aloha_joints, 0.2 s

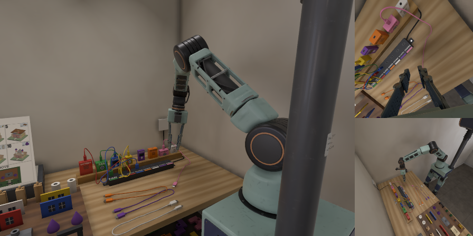R joints -7 49 -36 79 38 64 -4, 603 -118 158, 3 12 -99, -55 -83 -12, 28. Torso joints 434. Camera -192 448 518, 78 -58 -22, -59 -80 0
[-0.122, 0.848, -0.633, 1.386, 0.661, 1.125, -0.073, 0.20, 0.434]

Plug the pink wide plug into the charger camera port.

[-0.058, 0.946, -0.613, 1.287, 0.660, 1.358, 0.070, 0.20, 0.434]
